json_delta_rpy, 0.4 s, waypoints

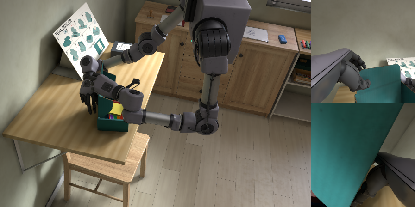R 486 0 1031, -22 36 -91, 9 93 35, 96, tips 15 -12 123, 26 106 124, 5 106 125, -11 40 66, -27 38 59. L 457 70 1246, 40 -72 -57, -80 2 -59, 34, tips 15 -22 124, 23 -71 126, 5 -71 125, -11 -41 66, -27 -38 59. Base. Camera 306 1209 2133, -7 -75 -66, -100 1 10

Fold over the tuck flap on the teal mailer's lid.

{"right": {"position": {"x": -9.7, "y": 0.6, "z": -0.7}, "rotation": {"roll": 0.0, "pitch": 0.1, "yaw": 0.0}, "thumb": {"thumb_x": 0.1, "thumb_y": -0.2, "thumb_z": 0.3}, "index": {"index_x": -0.4, "index_y": 0.2, "index_z": -0.1}, "middle": {"middle_x": 0.0, "middle_y": -0.4, "middle_z": -0.1}, "ring": {"ring_x": -0.2, "ring_y": 0.0, "ring_z": 0.1}, "little": {"little_x": -0.1, "little_y": 0.3, "little_z": -0.3}}, "left": {"position": {"x": -6.9, "y": -6.7, "z": -5.9}, "grip": 0.24, "thumb": {"thumb_x": 0.0, "thumb_y": -6.5, "thumb_z": 0.0}, "index": {"index_x": -1.0, "index_y": 6.0, "index_z": 0.0}, "middle": {"middle_x": 0.0, "middle_y": 5.2, "middle_z": 0.0}, "ring": {"ring_x": -0.2, "ring_y": -0.2, "ring_z": -0.6}, "little": {"little_x": 0.0, "little_y": -0.1, "little_z": 0.1}}, "base": {"forward": 0.0, "left": -0.1, "turn_left": 0.0}}
